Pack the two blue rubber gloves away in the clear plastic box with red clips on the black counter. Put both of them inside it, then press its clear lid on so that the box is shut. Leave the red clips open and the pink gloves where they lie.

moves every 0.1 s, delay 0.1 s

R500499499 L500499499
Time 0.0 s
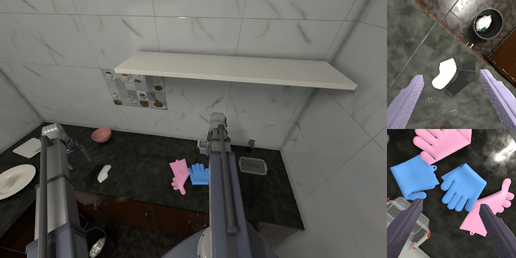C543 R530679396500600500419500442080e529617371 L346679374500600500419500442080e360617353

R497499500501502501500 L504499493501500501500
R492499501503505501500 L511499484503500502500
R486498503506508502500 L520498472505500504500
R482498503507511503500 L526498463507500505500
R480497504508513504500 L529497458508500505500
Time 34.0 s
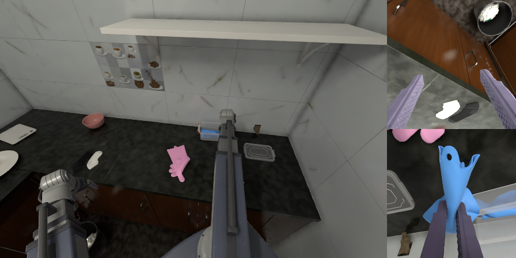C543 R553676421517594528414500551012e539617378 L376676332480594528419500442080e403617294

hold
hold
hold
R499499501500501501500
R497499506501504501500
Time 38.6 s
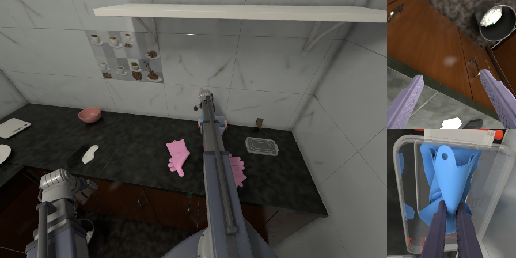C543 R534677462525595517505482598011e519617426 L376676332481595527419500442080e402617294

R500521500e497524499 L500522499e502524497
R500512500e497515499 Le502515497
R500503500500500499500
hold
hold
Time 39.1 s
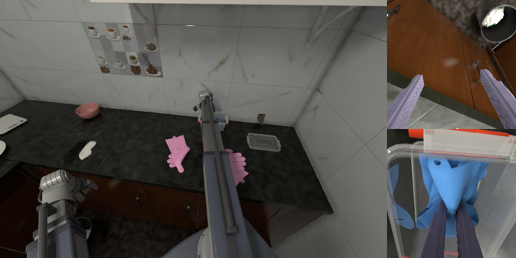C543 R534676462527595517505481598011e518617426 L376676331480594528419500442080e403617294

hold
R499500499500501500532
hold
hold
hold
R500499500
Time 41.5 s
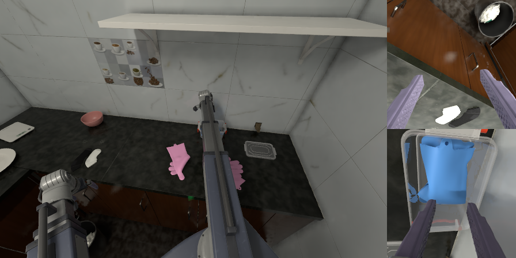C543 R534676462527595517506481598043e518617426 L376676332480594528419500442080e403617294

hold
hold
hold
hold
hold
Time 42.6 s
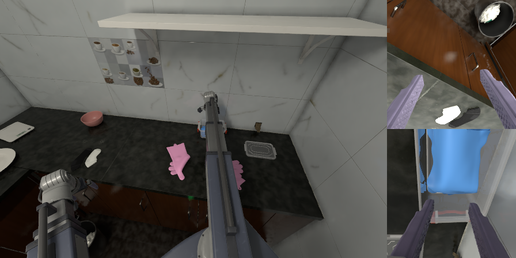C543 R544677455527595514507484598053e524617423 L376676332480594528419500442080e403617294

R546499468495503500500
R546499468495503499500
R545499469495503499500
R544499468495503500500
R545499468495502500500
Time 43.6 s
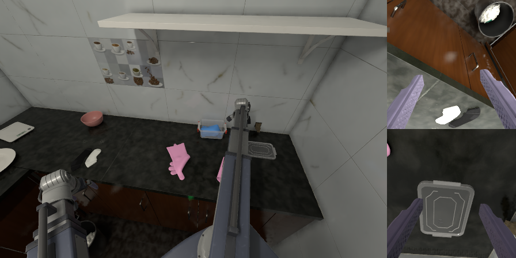C543 R586677426528596497515499599079e560617405 L376676332480594528419500442080e403617294

hold
hold
hold
R499499500
R499503500e500504501 L499504499e500504500
R499510500e500512500 L499511499e500512500
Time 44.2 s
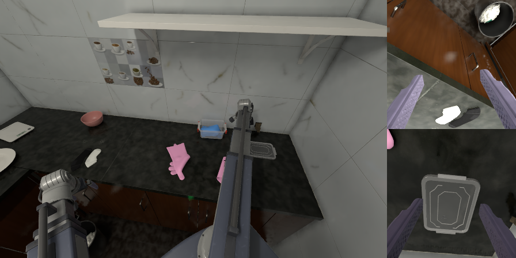C543 R588677425528596496515500599079e563617403 L376676332480594528419500442080e403617294

R500519500e501519500 L499520500e499519501
R500526500e502523500 L500527500e499523502
R500530499e503525500 L500530500e498525503
R499529499e502524499 L500530499e498524503
R499529499e501524500 L499529499e499524502
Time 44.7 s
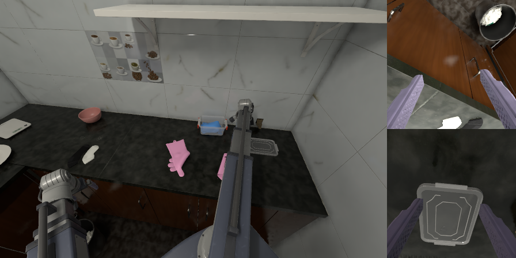C543 R588677425527596496515500599079e564615403 L376676332481594527419500442080e402615294

R499528500e500524500 L499529499e499524501
R500526500e499524500 L499527500e500524500
R500521500e497523501 L500522500e502523498
R500512499e498514500 Le502514498
hold
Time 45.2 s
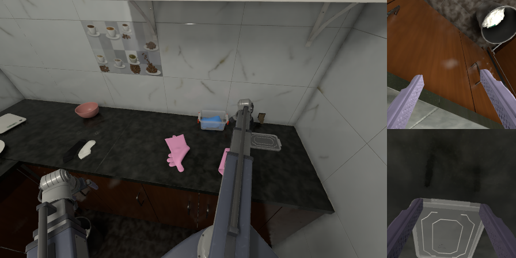C543 R588677425528596496515500599079e563616403 L376676332480594527419500442080e402616294

hold
R499498500
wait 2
R500500500 L499501500
R500505500e500506500 L499506500e500506500
R500510499e500512500 L500511499e500512500
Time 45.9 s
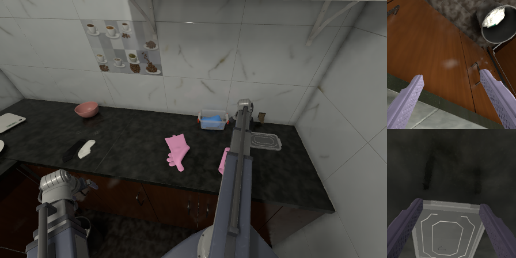C543 R588677425528596496515500599079e563617403 L376676332480594528419500442080e403617294

R499512499e500513500 L500512499e500513500
L500507499
L499502500
hold
hold
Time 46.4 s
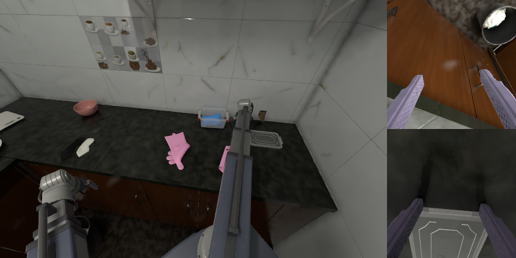C543 R588677425528596496515500599079e563617403 L376676332480594528419500442080e403617294

R500499500
hold
R500499500500500500460
R500499499500500500460
R499499499500500500460
hold
R499499500500500500460
R500499500500500499460
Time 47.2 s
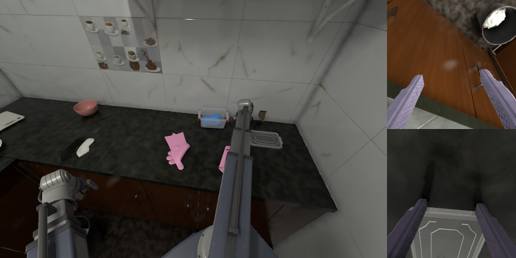C543 R588677425528596496515500599064e563617403 L376676332480594528419500442080e403617294

R500499500500500499490
R500499500500500500490
R500499499500500500490
hold
hold
hold
R499499500
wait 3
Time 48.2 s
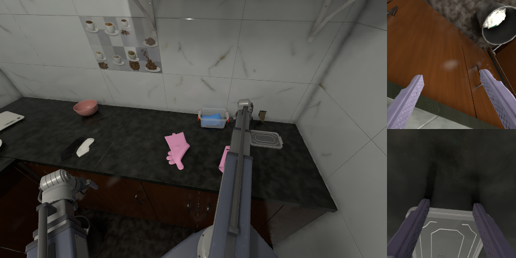C543 R588677425529596496516500599061e563617403 L376676332480594528419500442080e403617294

hold
R500495500e501496500 L500495500e500496500
R500488500e501489500 L500488500e500489500
R500479499e500481500 L500479499e500481499
R500472499e498476500 L499472499e501476498
R499466499e496475500 L499467499e502475496
R499467500e497475500 L499468500e502475497
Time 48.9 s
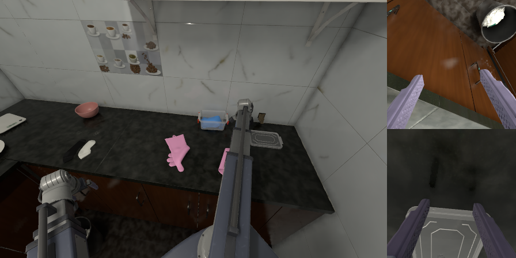C543 R588677425529596496515500599061e563617403 L376676332480594528419500442080e403617293

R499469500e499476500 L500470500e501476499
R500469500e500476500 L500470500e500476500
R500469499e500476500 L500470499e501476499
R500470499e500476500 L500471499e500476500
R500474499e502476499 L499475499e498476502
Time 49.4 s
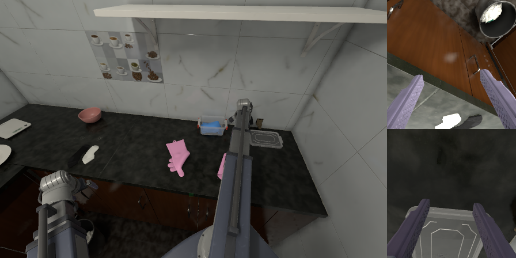C543 R588677425530595495515500599061e562617403 L376675332479593529419500442080e403617293

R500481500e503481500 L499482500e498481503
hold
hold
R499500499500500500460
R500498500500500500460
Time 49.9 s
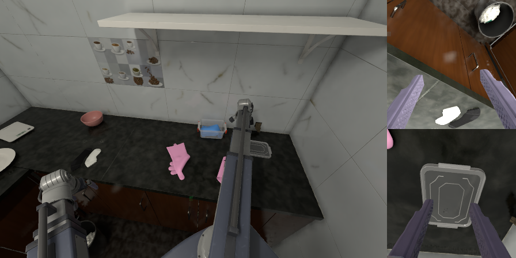C543 R589677425529596496515500599051e563617403 L376676332480594528419500442080e403617294

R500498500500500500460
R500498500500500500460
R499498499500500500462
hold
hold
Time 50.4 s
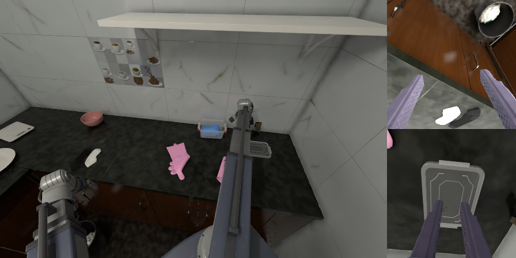C543 R589677425529596496515500599020e563617403 L376676332480594528419500442080e403617294

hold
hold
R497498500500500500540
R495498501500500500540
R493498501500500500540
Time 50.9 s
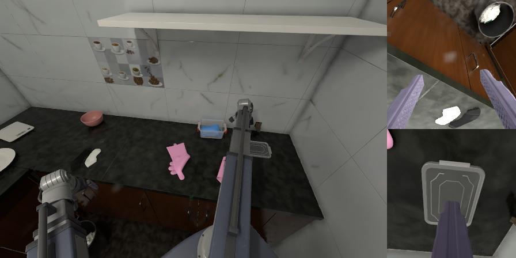C543 R588677425529596495515500599000e562617404 L376676332480594528419500442080e403617294

R491498501500500500540
R490498501500500500540
R490498501500500500540
R491498502500500501540
R491499502500500501540
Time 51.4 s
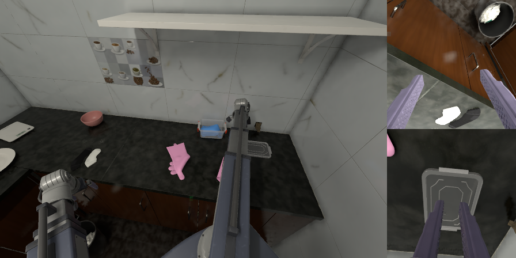C543 R584677425529595495515500599025e559617404 L376676332480594528419500442080e403617294

R492498502501500500540
R494498501501500500536
R496498500
hold
hold
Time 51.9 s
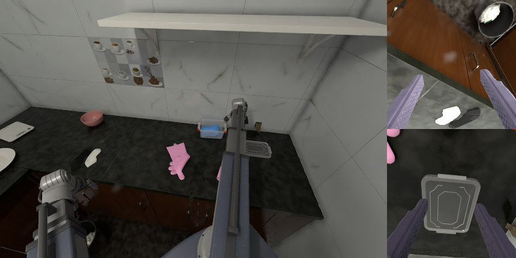C543 R581677426529596496516499599070e557617404 L376676332480594528419500442080e403617294

hold
R500499499
R500503499e501504500 L500503499e500504500
R500510499e500511501 L500511499e500511500
R499519500e501519501 L499520500e499519501
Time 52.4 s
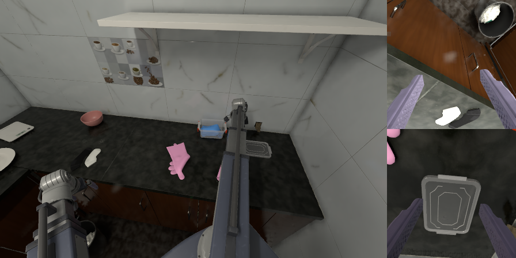C543 R581677426529596496516500599079e557616404 L376676331480594528419500442080e403616294

R499527500e502524501 L499527500e498524503
R499530500e503525501 L499531500e498525503
R500530499e503525500 L500531499e498525503
R500529499e502525501 L500530499e499525502
R500528500e500524501 L500529499e500524500
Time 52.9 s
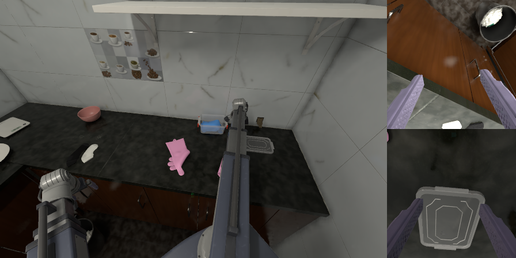C543 R581677426527596496516500599079e557615404 L376676332481595526419500442080e402615294

R499526500e499524501 L500526500e501524499
R499520500e497522501 L499520500e502522498
L499511500
hold
hold
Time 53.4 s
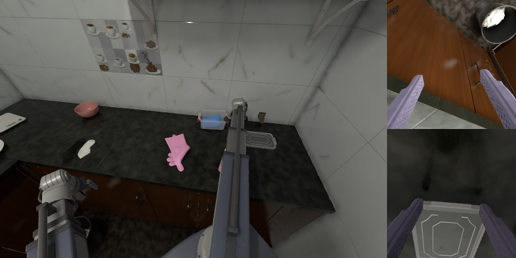C543 R581677426529596496516500599079e557617404 L376676332480594528419500442080e403617294

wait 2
R500500500 L500500499
R500503499e500505501 L500504499e500505500
R500509499e500510501 L500509500e500510500
R500512499e500513501 L500512500e500513501
R499508500e500509501 L500509500e500509500
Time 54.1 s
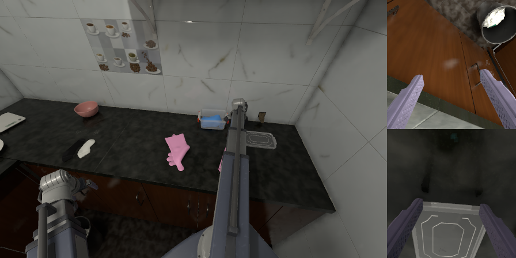C543 R581677426529596496516500599079e557617404 L376676332480594528419500442080e403617294

hold
hold
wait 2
R500499500500500500460
R500499500500500500460
R500499499500500500460
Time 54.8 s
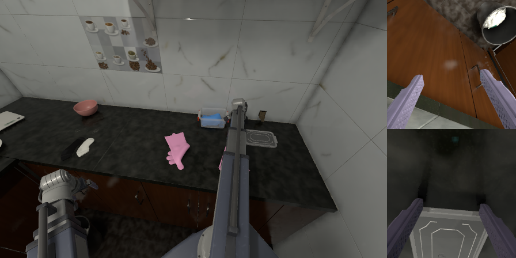C543 R581677426529596496515500599079e557617404 L376676332480594528419500442080e403617294

hold
R500499499500500500460
R500499500500500500460
R500499500500500500490
R499499500500500500490
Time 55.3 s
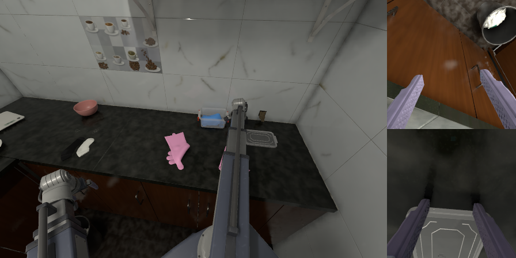C543 R581677426529596496516500599061e557617404 L376676332480594528419500442080e403617294

R499499500500500500490
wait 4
R500498499 L499499499
R500494499e500495500 L499494499e500495500
R500486499e500487500 L499487500e500487500
R499477500e499480501 L500478500e501480500
R499470500e497476501 L500471500e502476498
R500467500e496475501 L500468499e503475496
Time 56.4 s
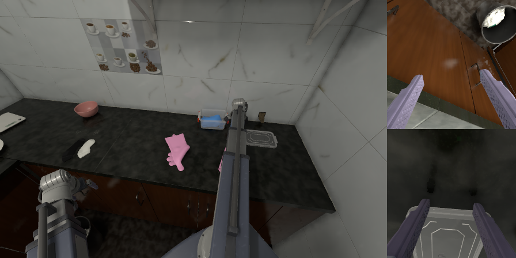C543 R581677426529596496516500599061e557617404 L376676332480594528419500442080e403617294

R500468499e497476501 L499469499e502476497
R500468499e498476500 L499469499e501476498
R499469500e499476500 L499470500e500476500
R500469500e499476501 L500470500e500476500
R500471500e500476500 L500472500e500476501
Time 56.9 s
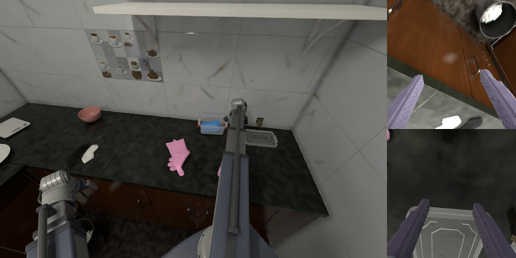C543 R581677426530595496516500599061e556617405 L376675332479593529419500442080e403617293

R500475499e503476500 L500476499e498476503
R499483499500500501500e502484500 L500484499e498484503
hold
L499500500
hold
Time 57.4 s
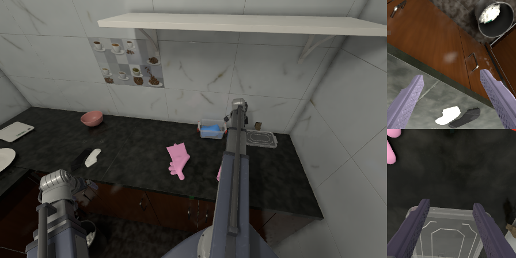C543 R581677426529596496516500599061e557617405 L376676331480594528419500442080e403617294

hold
hold
R488499506
R475499513500499500500
R461499520
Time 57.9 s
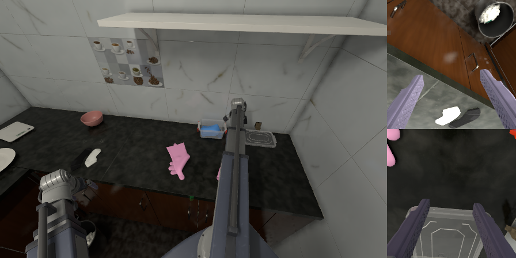C543 R578677428529596496515500599061e556617405 L376676332480594528419500442080e402617294

R453499523500499500500
R449499526500498500500
R448499526
R447499527
R448499526501499500500
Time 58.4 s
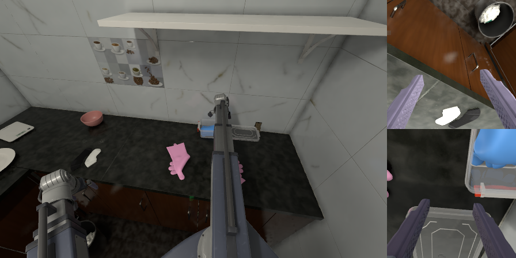C543 R555677439529596496513500599061e537617416 L376676332480594528419500442080e403617294

R448499526501498500500
R448499526
R448499526500498500500
R448499526
R448499526
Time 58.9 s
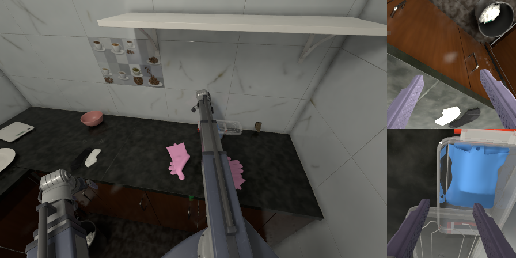C543 R530677453529596497510499599061e515617428 L376676332480594528419500442080e403617294

R451499525500499500500
R459499521
R469499515500499500500
R483499508
hold
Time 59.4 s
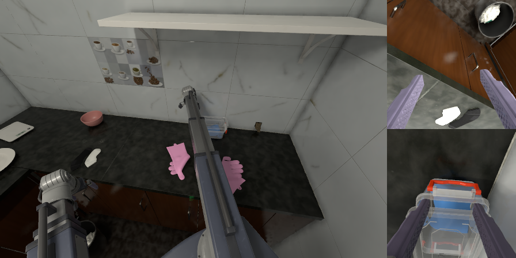C543 R510677463529596498509500600061e496617439 L376676332480594528419500442080e403617294

hold
hold
hold
R500499500500499500500
hold
hold
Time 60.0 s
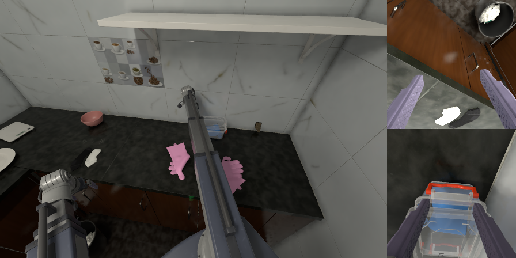C543 R509677463529596498508500600061e495617440 L376676332480594528419500442080e403617294

R500499500
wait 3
R500501499 L500501499
R500507499e500508499 L500507499e500508500
R500513500e500515499 L500514499e500515500
R500515500e500516499 L500516500e500516501
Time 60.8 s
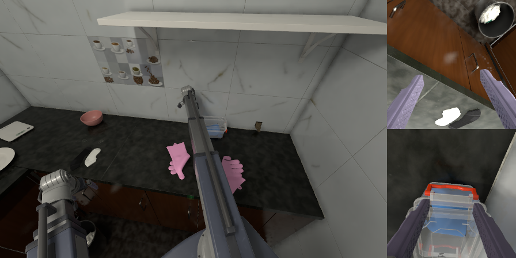C543 R509677464529596498508500600061e495616440 L376676331480594528419500442080e403616293

R500510500e500512499 L500511500e500512501
R500503499
hold
hold
hold
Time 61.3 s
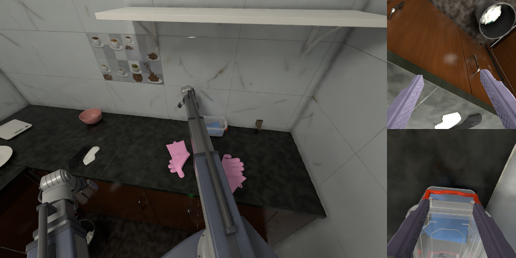C543 R509677464529596498508500600061e495617440 L376676332480594528419500442080e403617294

R500499499501500500519
hold
hold
hold
hold
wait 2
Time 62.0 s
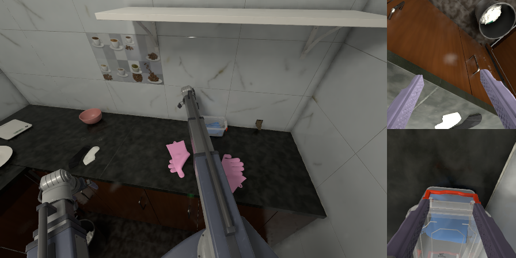C543 R509677464529596499508499600069e495617439 L376676332480594528419500442080e403617294

hold
hold
hold
R499498500 L500498499
R499494500e500495501 L500494499e500495500
R500488500e500490501 L500489499e500490500
